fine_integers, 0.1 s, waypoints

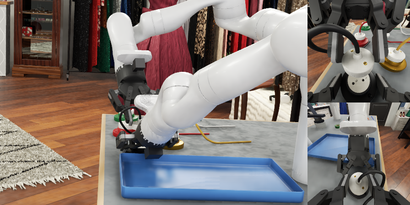R 416 -550 90, -4 79 -61, 100 4 -1, 44. L 415 -525 20, 3 -83 -56, -100 -3 0, 74. Camera 695 615 380, -25 -94 -21, -97 25 7
41647,-55011,9027,-16372,-16947,-7977,4360,41463,-52469,1989,16621,-16083,8897,7381

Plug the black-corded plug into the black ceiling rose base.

41616,-54099,6904,-16376,-17018,-8027,3472,41482,-52445,2007,16679,-16058,8837,6403
